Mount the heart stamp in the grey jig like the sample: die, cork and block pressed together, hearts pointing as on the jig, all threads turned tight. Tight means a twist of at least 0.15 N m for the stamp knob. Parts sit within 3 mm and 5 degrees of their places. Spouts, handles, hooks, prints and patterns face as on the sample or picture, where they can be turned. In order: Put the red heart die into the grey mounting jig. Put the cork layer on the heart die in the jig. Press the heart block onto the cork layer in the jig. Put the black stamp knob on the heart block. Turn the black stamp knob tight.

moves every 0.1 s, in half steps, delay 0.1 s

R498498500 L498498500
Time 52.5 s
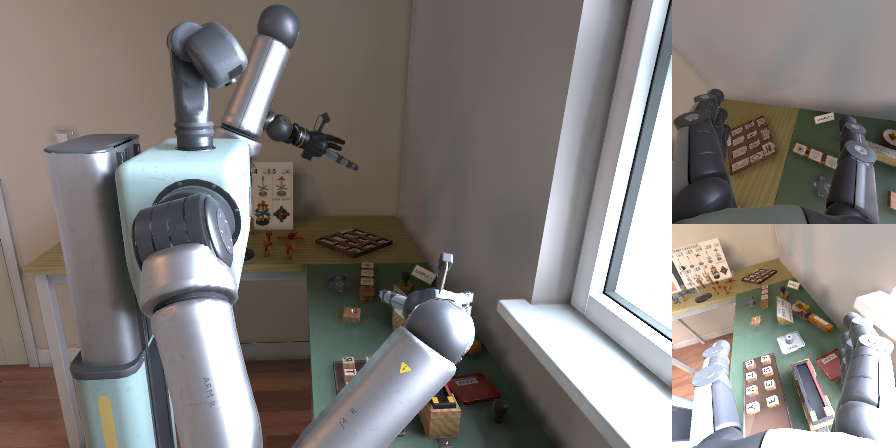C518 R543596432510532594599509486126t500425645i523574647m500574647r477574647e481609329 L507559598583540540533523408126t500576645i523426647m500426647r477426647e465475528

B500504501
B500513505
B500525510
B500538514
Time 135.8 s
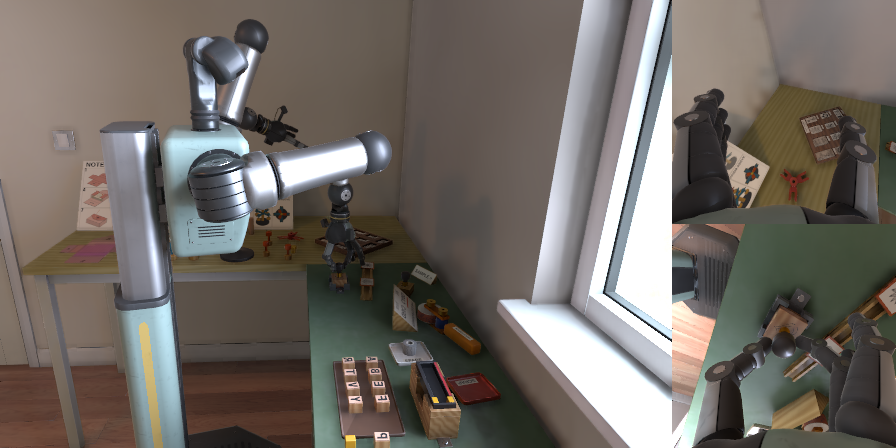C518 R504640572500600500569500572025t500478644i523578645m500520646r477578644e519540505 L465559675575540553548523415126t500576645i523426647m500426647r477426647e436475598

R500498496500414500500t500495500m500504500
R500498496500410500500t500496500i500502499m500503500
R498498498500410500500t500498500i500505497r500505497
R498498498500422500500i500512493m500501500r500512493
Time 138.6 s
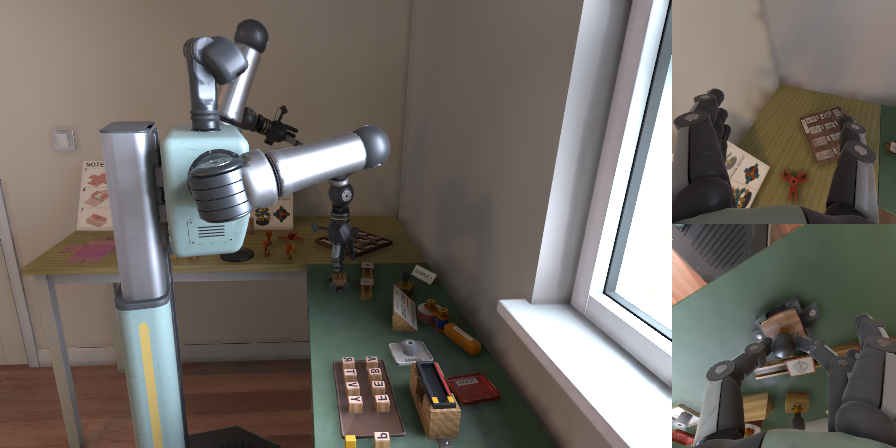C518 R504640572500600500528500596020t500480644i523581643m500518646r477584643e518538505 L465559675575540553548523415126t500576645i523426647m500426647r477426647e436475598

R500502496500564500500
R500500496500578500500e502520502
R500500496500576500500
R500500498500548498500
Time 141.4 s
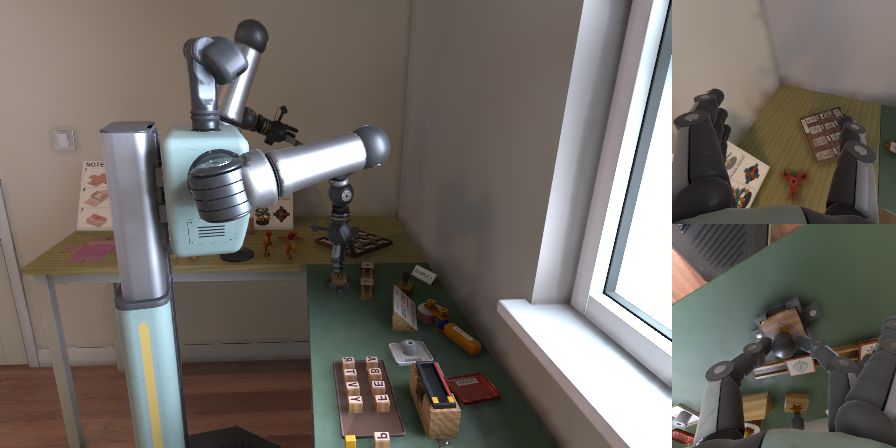C518 R504640572500600500526500596024t500479645i523603629m500520647r477598633e518538505 L465559675575540553548523415126t500576645i523426647m500426647r477426647e436475598

R498496498t500507497i500494505m500488495r500498502
R498492498i500492506r500495504
R500488498t500508498i500493505m500488496r500495504
R500488498i500493505r500495504
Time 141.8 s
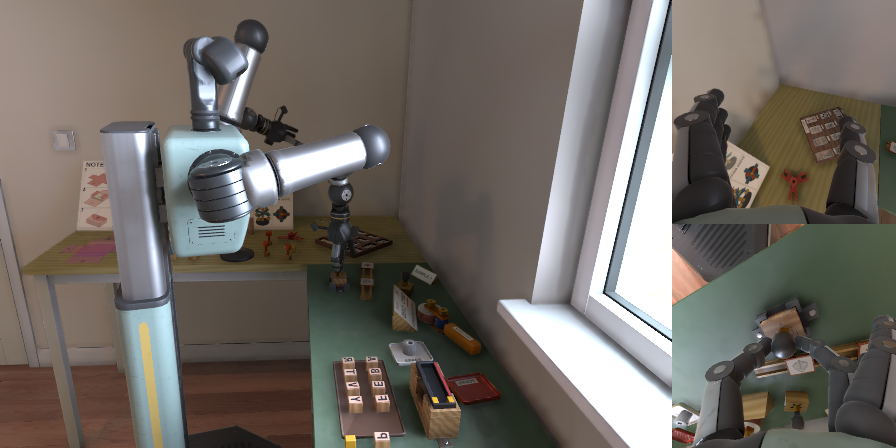C518 R504639572500600500526500596022t500479644i523595635m500519646r477595636e518538505 L465559675575540553548523415126t500576645i523426647m500426647r477426647e436475598

R498490498i500493504r500496503
R498492498i500493504r500497502
Ri500493504
Ri500493504
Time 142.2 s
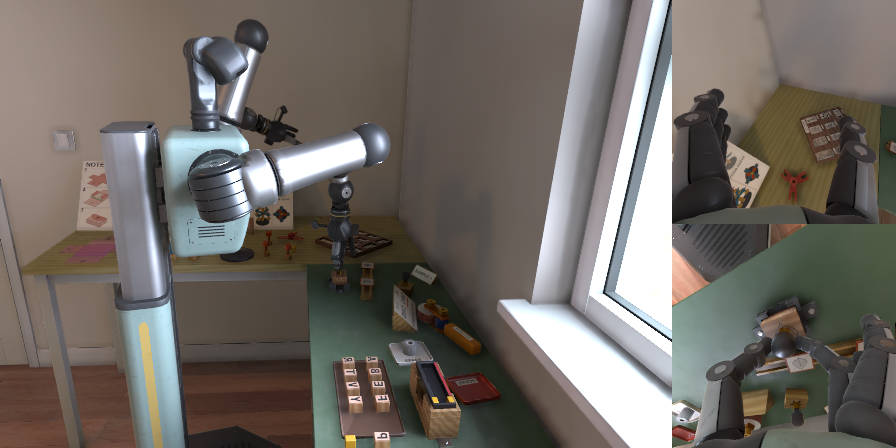C518 R504638572500600500526500596022t500479645i523587640m500519646r477589640e518537505 L465559675575540553548523415126t500576645i523426647m500426647r477426647e436475598

Ri500493504r500499501
Ri500493503r500498501
R500500498500498500500t500510497m500485495r500499501
R500504498500496500500
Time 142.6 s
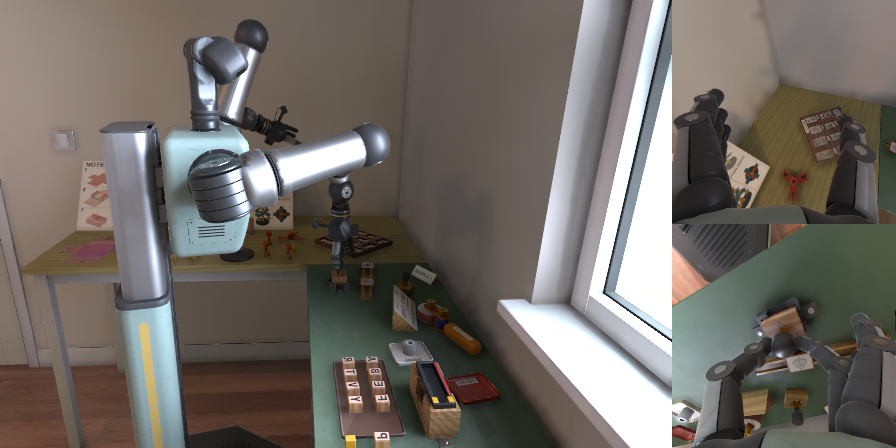C518 R504638572500600500526500597022t500479645i523578644m500519646r477586642e518537505 L465559675575540553548523415126t500576645i523426647m500426647r477426647e436475598

R500508498r500503498
R500510500m500485495
R498510498
R498510498
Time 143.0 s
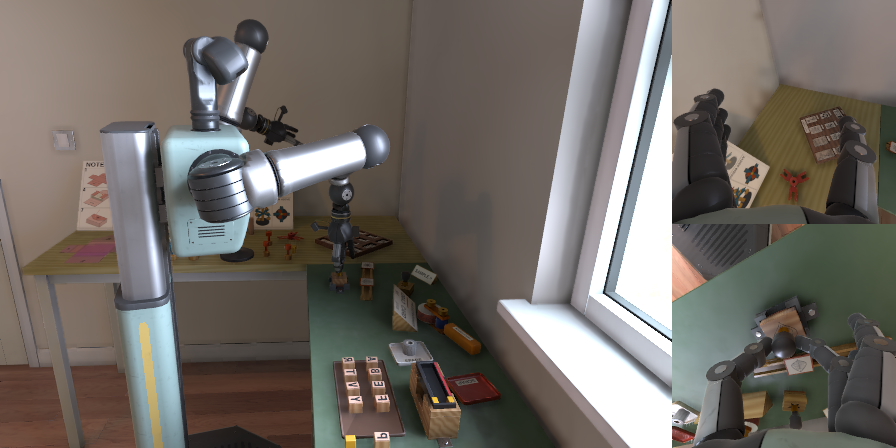C518 R504640572500600500525500597022t500479645i523578645m500519646r477587642e518538505 L465559675575540553548523415126t500576645i523426647m500426647r477426647e436475598

R500506498
R500504498502498500500
hold
R500504500500500500500
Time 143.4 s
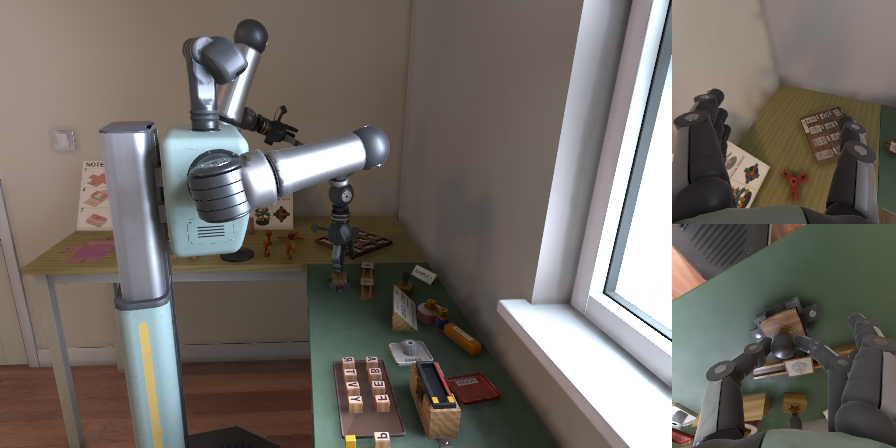C518 R504640572500600500524500597022t500479645i523578645m500518646r477587642e518539505 L465559675575540553548523415126t500576645i523426647m500426647r477426647e436475599

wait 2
Rt500506499m500493498r500501499
R500502498t500501500m500500501r500501500
Rt500499500m500501500
R500500498
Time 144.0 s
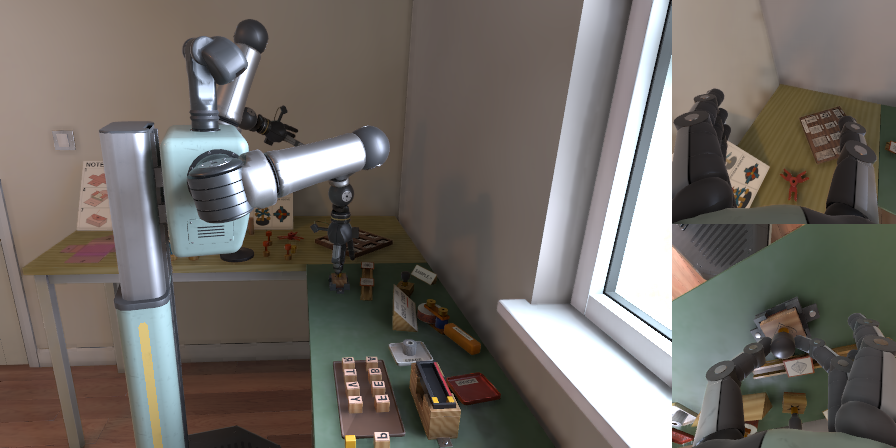C518 R504640572500600500524500597023t500478645i523578645m500519647r477586642e518539506 L465559675575540553548523415126t500576645i523426647m500426647r477426647e436475598

Rt500499500m500501500
R498498498t500499500i500502499m500502500
R498496498t500495500i500505498m500505500r500502499
R498494498t500491500i500514493m500509500r500509494
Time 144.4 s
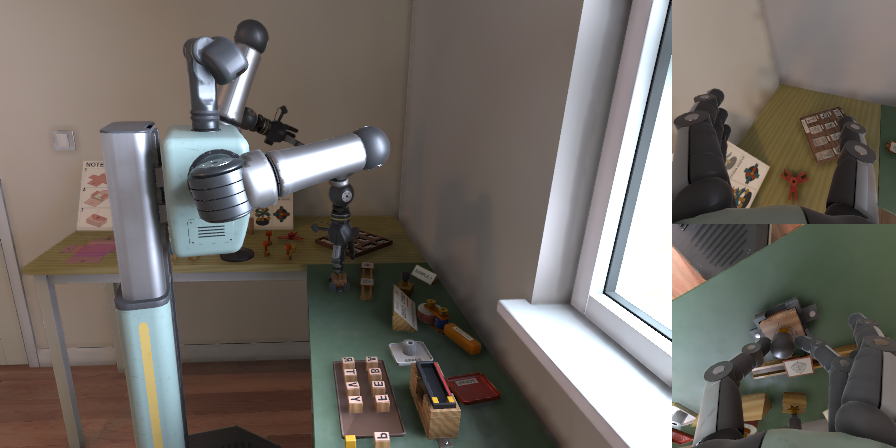C518 R504640572500600500524500597028t500476645i523579644m500521646r477588641e518538506 L465559675575540553548523415126t500576645i523426647m500426647r477426647e436475598

R500486496t500490499i500517491m500508500r500510493
R500472496t500495500i500513492m500506500r500507495
R498448496i500511491r500505496e496464492
R496426492504500498500i500505496r500505496
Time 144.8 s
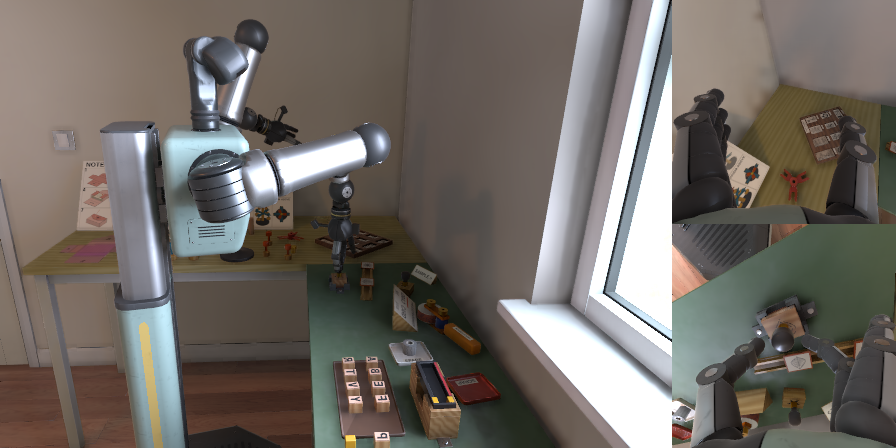C518 R504634572500600500524500597044t500468645i523595636m500529647r477597634e518534504 L465559675575540553548523415126t500576645i523426647m500426647r477426647e436475598

R487418477510500493500i500509492
R478422459518500491500i500508493r500504496
R471434443527500489500i500504496r500503497
R469452436529500486500i500504497r500503497
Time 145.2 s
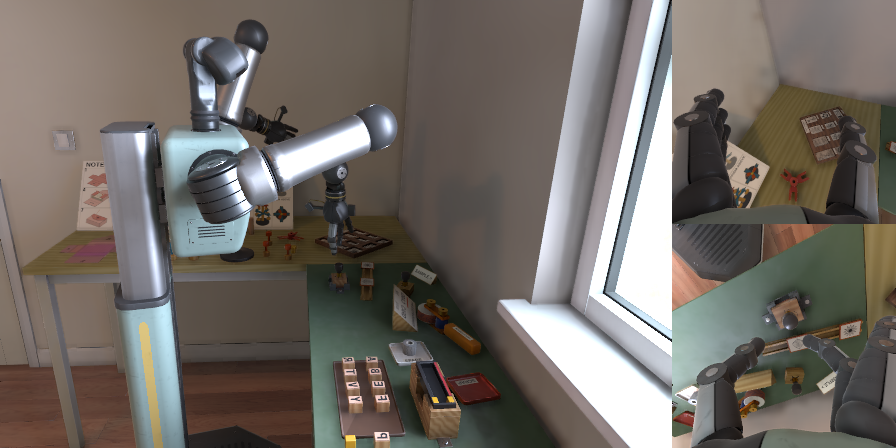C518 R500618565507599513524485596044t500468645i523601631m500530647r477599632e522525490 L465559675575540553548523415126t500576645i523426647m500426647r477426647e436475598

R473472443525500487500e516478431
R478486461518500491500
R485496481510500495500i500501499
R496498492r500504496
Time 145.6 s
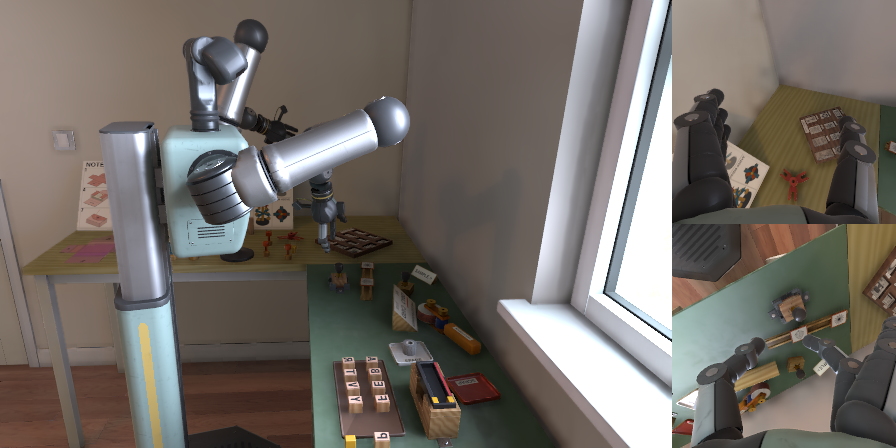C518 R496614556514595528522470593044t500468645i523603629m500530646r477600632e524521479 L465559675575540553548523415126t500576645i523426647m500426647r477426647e436475599

R500500496
hold
hold
hold
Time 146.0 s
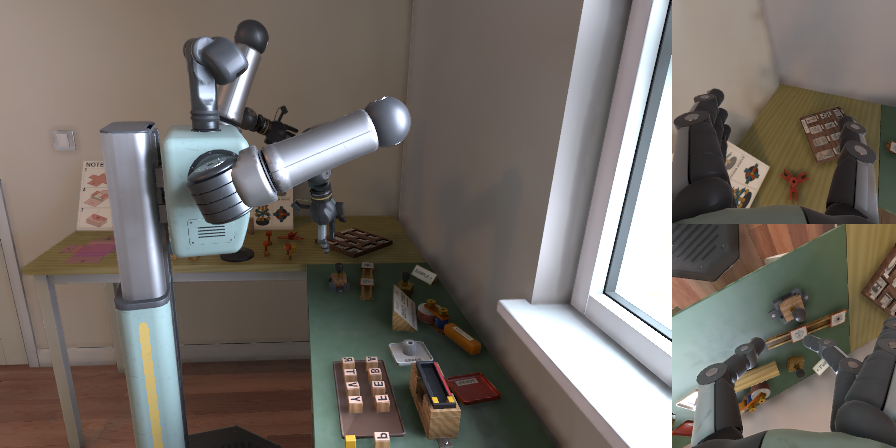C518 R496614556514595528522470593044t500468645i523603629m500530646r477600632e524522479 L465559675575540553548523415126t500576645i523426647m500426647r477426647e436475598

hold
hold
hold
hold
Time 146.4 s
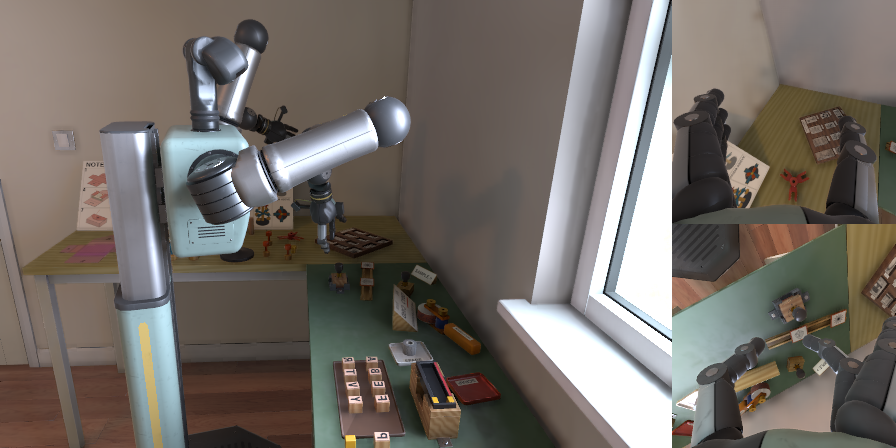C518 R496614556514595527522470593044t500468645i523603629m500530646r477600632e524522479 L465559675575540553548523415126t500576645i523426647m500426647r477426647e436475598

hold
hold
hold
hold
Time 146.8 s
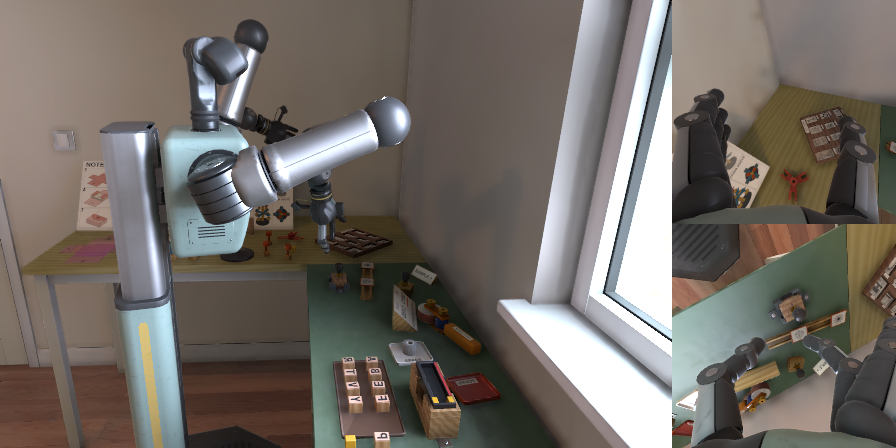C518 R496614556514595527522470593044t500468645i523603629m500530646r477600632e524522479 L465559675575540553548523415126t500576645i523426647m500426647r477426647e436475598

done
